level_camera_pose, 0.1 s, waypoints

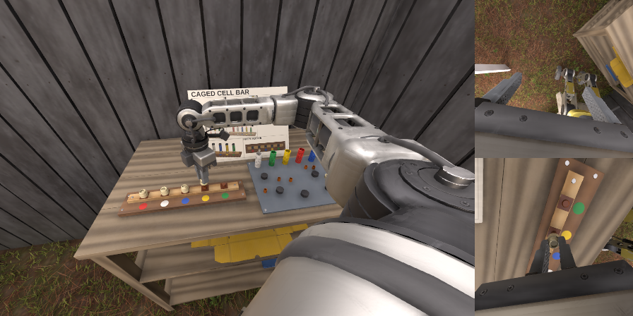R -111 364 360, 0 100 0, 67 0 -74, 18. L -446 120 -99, 0 100 0, 72 0 69, 110. Base. Head -44 38. Camera 438, 0 62 78, 100 0 0
R472591340500600500567500426018 L388530225500600500572500569110 B500500500 E500500

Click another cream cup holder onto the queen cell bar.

R473595340500600500567500426000 E501500
